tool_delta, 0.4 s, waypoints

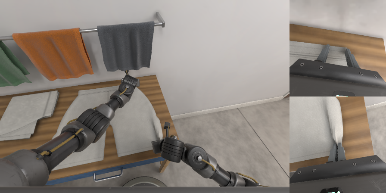R 82 682 231, -9 90 42, 98 0 20, 4. L -96 674 639, -7 74 67, 99 0 11, 50. Base. Head 0 52. Camera 1519, 0 79 61, 100 0 0

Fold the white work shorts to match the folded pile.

R499500502500498501496 L492500509 B500500500
